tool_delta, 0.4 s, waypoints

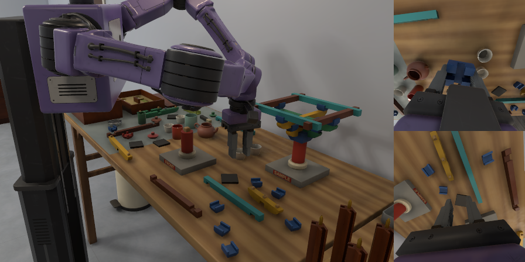R 118 387 836, 0 100 1, -94 0 -35, 33. L 150 400 1132, 0 100 0, 34 0 -94, 55. Base. Camera 1304, 0 36 93, 100 0 0

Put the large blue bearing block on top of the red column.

R555479554500500484500 L413524457500499487491 B500500500
